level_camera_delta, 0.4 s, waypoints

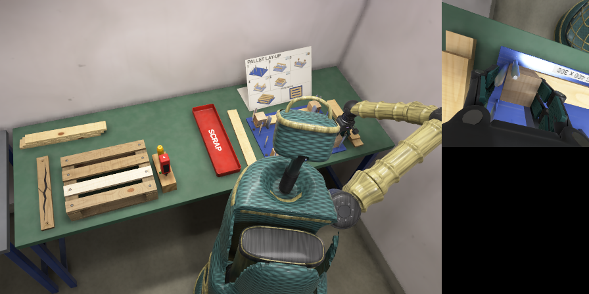R 742 1501 1183, 0 100 -1, -94 0 -33, 72. Base. Camera 1568, 6 81 58, 100 -7 0

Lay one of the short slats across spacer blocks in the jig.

R499496500500501500499 B500500499
